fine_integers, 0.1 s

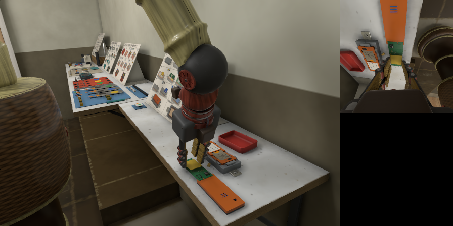R 413 -414 796, 22 37 -90, -97 18 -17, 33. Base. Camera 90 -770 1112, 55 75 -36, 79 -61 -6
41312,-41418,79583,-17630,20548,1946,3349,0,0,0

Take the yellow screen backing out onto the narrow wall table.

41208,-41381,79222,-17631,20546,1959,3123,1,1,1
